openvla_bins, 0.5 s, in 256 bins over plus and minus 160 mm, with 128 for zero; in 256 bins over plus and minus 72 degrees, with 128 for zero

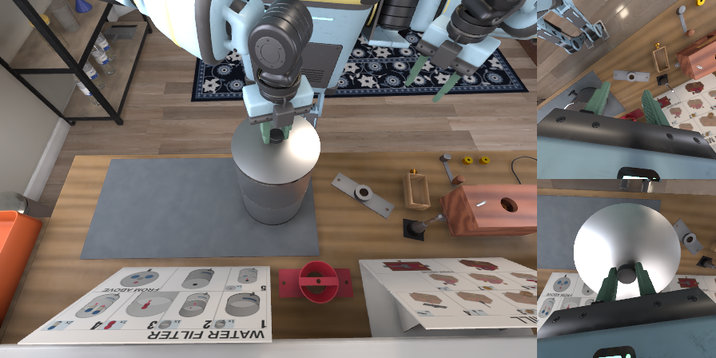R 15 -92 510, -1 46 89, 96 -24 13, 31. L 339 -199 531, 0 45 89, 70 64 -32, 56. Base. Camera 750, 0 -45 -89

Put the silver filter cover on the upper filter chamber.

128 131 133 128 128 128 1 128 128 128 128 128 128 130 128 128 128
